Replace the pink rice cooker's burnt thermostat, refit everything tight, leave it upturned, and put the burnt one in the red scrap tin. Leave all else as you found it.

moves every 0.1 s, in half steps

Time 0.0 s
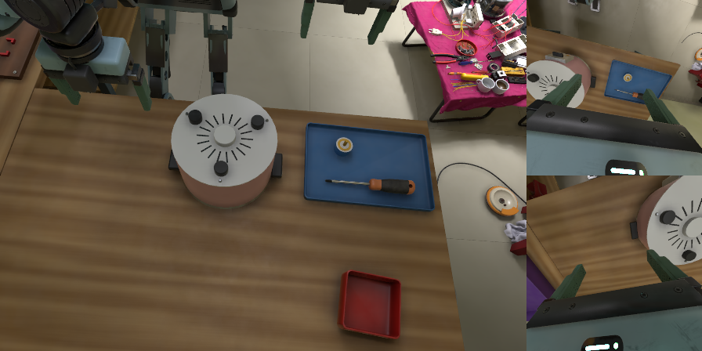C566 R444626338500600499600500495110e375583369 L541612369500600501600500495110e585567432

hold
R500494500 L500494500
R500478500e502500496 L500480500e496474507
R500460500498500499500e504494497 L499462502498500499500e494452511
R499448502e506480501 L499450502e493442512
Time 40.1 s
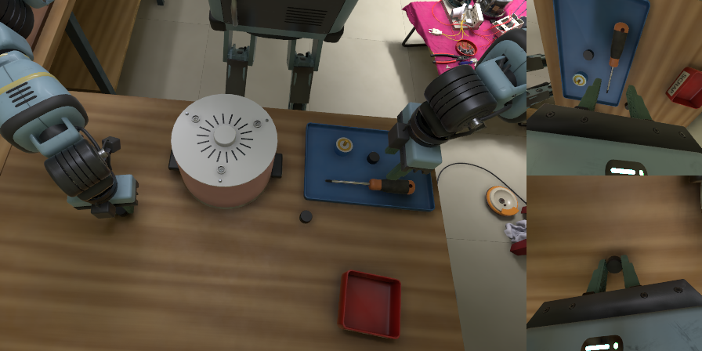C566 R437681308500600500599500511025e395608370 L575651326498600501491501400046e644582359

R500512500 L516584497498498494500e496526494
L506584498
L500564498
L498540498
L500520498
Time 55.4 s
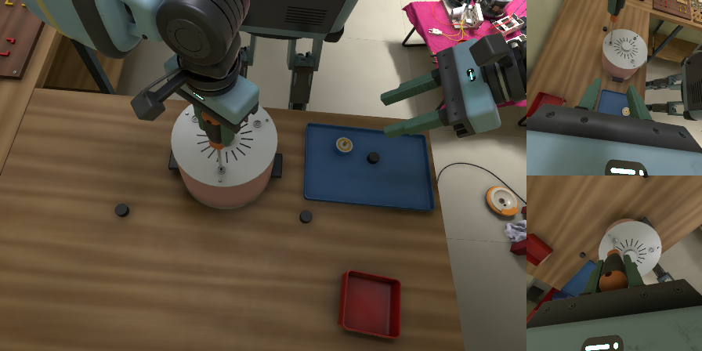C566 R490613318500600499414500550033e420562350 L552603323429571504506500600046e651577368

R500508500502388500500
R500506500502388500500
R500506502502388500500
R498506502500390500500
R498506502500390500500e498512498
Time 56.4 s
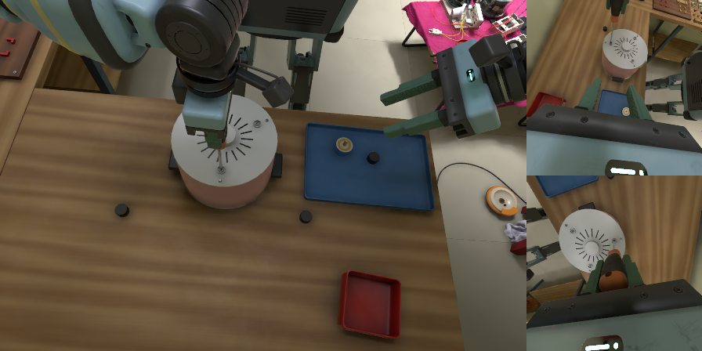C566 R490614318501600499500499400033e420571348 L552603323429571504506500600046e651578368

R498506500500390500500
R500506500500390502500
R500506500500390502500
R498506500500390500500
R498506500500390500500e500510498
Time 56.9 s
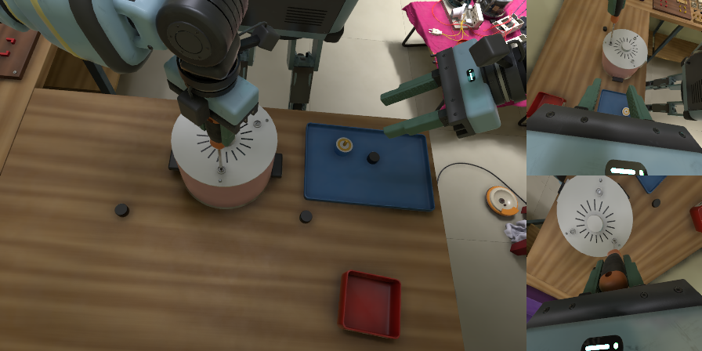C566 R490614319500600500586499449033e421574347 L552603323429571504506500600046e651578368

R500506500500390500500
R500506500500390500500
R500506500500406500500
R500506500500426500500
R500506500500458500500
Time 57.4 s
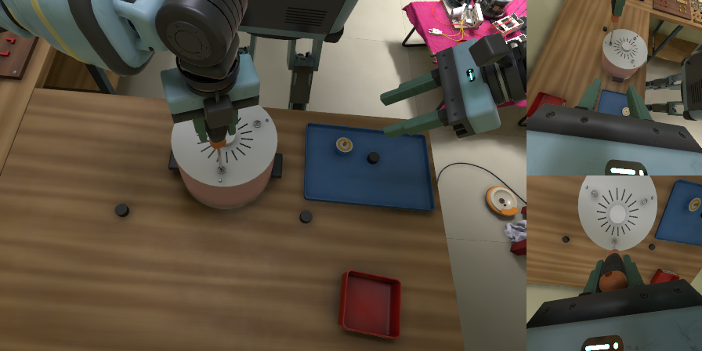C566 R490614319500600500593500536033e421576347 L552603323429571504506500600046e651578368

R500506500500486500500
hold
hold
R500496500e496484504
R500488500500504500500e496472506
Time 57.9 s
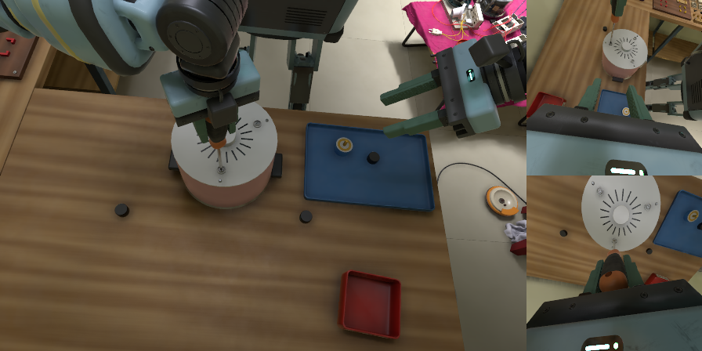C566 R490613319500600500591500541033e421575347 L552603323429571504506500600046e651578368

R500488500500528500500e498468506
R500496500500560500500e500478504
R500498500502586500500
R500498498500600500500
R500500498500606500500
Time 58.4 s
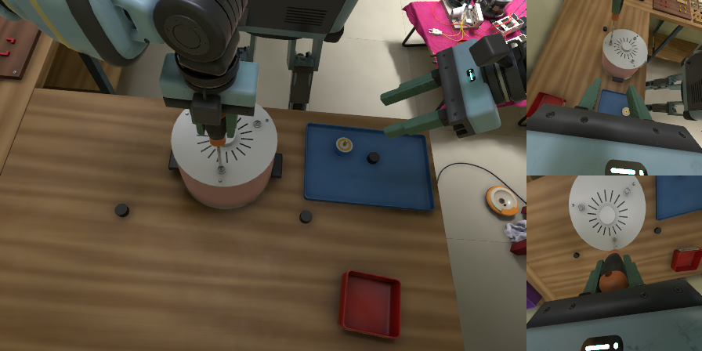C566 R490612318500600500598500481033e421570348 L552603323429571504506500600046e651578368

R500500500500608500500e498484504
R500500502500608500500
R500498502500608500500
R500498500500610500500e500484504
R500500498500610500500
